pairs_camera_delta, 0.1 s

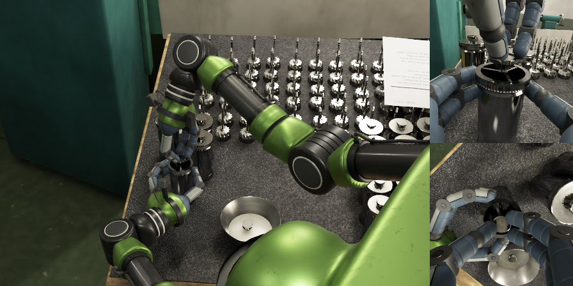R -78 23 1468, 2 73 68, 61 -55 57, 10, tips 0 -14 145, 12 13 146, -12 13 147. L -78 62 1495, 19 -66 73, 98 12 -15, 45, tips 0 31 145, 12 -32 146, -12 -30 146. Camera 1157, -1 -73 -68

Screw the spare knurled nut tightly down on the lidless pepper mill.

R: position x=-1 y=+6 z=+5 rotation rx=-0.1 ry=+10.2 rz=+9.7 grip=-1 thumb thumb_x=+0 thumb_y=-1 thumb_z=+0 index index_x=+0 index_y=-1 index_z=+0 middle middle_x=+0 middle_y=+0 middle_z=+0 | L: position x=+1 y=+2 z=+2 rotation rx=-0.2 ry=+0.0 rz=+0.0 grip=-15 thumb thumb_x=+0 thumb_y=-26 thumb_z=-8 index index_x=+0 index_y=+23 index_z=-6 middle middle_x=+0 middle_y=+23 middle_z=-7
